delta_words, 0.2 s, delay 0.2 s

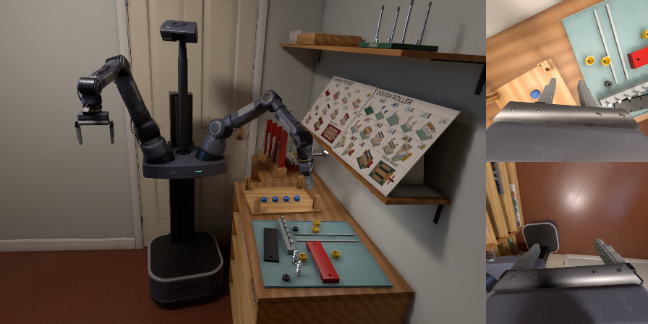R -585 423 1202, 0 100 0, -96 0 -29, 110. L 359 607 1282, 27 96 -11, -38 0 -92, 42. Base. Camera 772, 2 37 93, 100 -7 0

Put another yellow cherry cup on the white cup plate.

R right 0 L right 31 down 64 near 88 tipnear 1 cw 1 tipright 3 B500500500
